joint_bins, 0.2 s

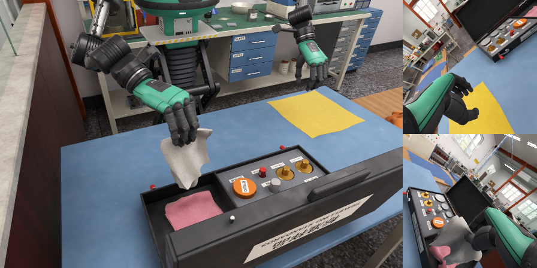R joints 33 29 -12 86 59 -59 -32, 621 -219 211, 31 17 -93, 74 58 36, 0, tips 15 41 123, 16 57 126, 3 53 125, -12 49 122, -28 51 109. L joints 13 76 -29 126 39 -56 51, 430 285 145, 2 0 -100, -100 3 -2, 39, tips 14 -20 124, 21 -75 126, 4 -74 125, -12 -74 122, -28 -76 109. Torso joints 341. Base. Camera 1025 -368 546, -72 33 -61, 41 91 1

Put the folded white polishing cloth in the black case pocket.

134 119 128 113 113 146 139 0 128 128 128 128 128 128 128 128 128 128 128 128 128 128 128 128 128 128 128 128 128 128 106 128 128 128 128 128 128 128 128 128 128 128 128 128 128 128 128 128 128 128
